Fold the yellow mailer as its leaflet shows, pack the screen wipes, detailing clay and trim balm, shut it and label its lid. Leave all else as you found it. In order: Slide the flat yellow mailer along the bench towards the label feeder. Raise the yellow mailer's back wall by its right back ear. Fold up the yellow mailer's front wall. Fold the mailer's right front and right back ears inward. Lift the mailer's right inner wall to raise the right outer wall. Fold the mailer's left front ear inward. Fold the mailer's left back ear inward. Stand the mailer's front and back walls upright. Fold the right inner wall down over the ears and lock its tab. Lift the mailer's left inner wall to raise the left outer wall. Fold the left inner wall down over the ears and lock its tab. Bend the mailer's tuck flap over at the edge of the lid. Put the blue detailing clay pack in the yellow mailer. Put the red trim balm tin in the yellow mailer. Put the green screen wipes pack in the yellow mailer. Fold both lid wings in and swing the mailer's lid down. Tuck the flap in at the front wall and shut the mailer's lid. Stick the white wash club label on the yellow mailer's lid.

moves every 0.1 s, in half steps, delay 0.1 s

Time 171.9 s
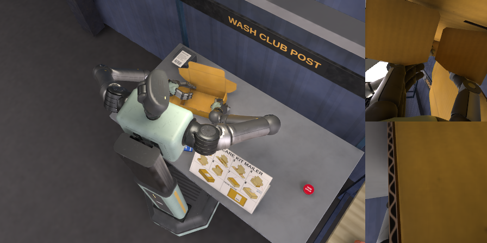C563 R512953499520568570409487539005t500483646i523538651m500505642r477507642e563865417 L464941513589523460536518591051t500557646i523492647m500489646r477489647e346871512

hold
Rt500504497i500487498
Rt500506496i500487498
R498506501505498497500t500508494i500487497
R502506499503500493500t500512494i500488497
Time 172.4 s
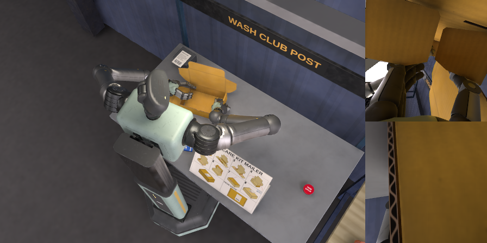C563 R512953499520568571408488538006t500481645i523522649m500505642r477506642e563865418 L464941513589523460536518591051t500557646i523492647m500489646r477489647e346871512

R502506499502500492500t500516493i500488497
R502506499503500491500t500518493i500488496
R503504501503500491500
R503504501
Rt500502501i500489495
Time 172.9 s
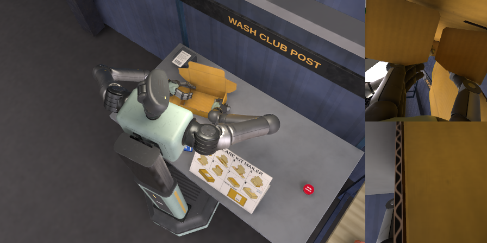C563 R512954499524569569407494537004t500484644i523508645m500507642r477507642e562865418 L464941513589523460536518591051t500557646i523492647m500489646r477489647e346871512

R500504500505502497500t500503501i500490495
Rt500504501i500489494
R503506501t500507499i500489494
Rt500510498
R503504501504500495500t500511496
